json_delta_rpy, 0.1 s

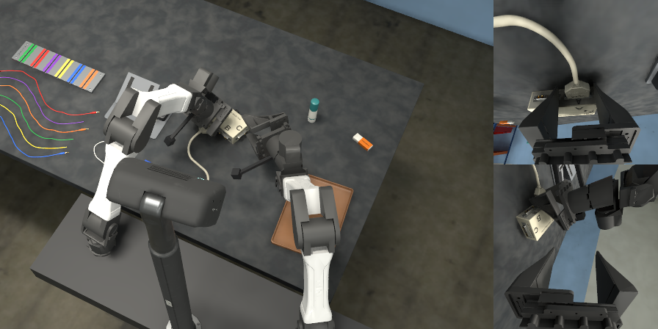R 492 88 173, 64 74 -21, 5 23 97, 75. L 529 239 20, 44 -14 -89, 30 95 0, 64. Camera -383 -297 1634, 46 20 -87, 43 -90 2

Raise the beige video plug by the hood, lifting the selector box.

{"right": {"position": {"x": 0.5, "y": 0.6, "z": -0.3}, "rotation": {"roll": -0.1, "pitch": 0.2, "yaw": 0.0}}, "left": {"position": {"x": 0.1, "y": 0.0, "z": -0.4}}}
